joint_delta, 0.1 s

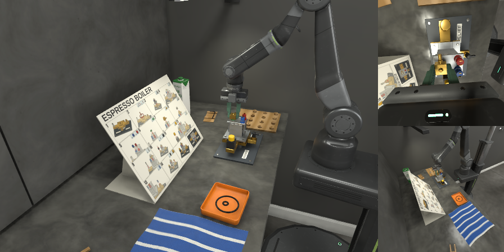R joints -8 28 100 0 52 89, 475 -9 157, 0 0 -100, -99 -15 0, 28. Torso joints 480. Base. Camera 83 992 664, 47 -75 -46, -86 -51 -4

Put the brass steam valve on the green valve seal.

R500504502499494501472 B500500500
